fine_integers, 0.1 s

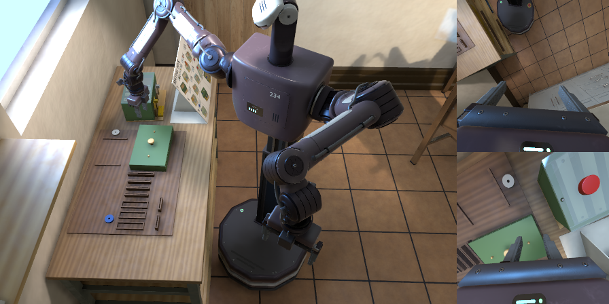R 104 -637 1013, 0 0 -100, -98 -18 0, 43. L 545 285 1403, 0 0 -100, 0 100 0, 110. Base. Camera 966 382 2266, -53 -34 -77, -53 85 -1
10396,-63696,101334,24070,-20123,-18,4346,54538,28515,140343,-2,-31387,-31,11000,0,0,0

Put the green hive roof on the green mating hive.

13305,-59847,100020,25409,-18548,-2,4346,54502,28556,140356,-4,-31388,-22,11000,-4,1,0
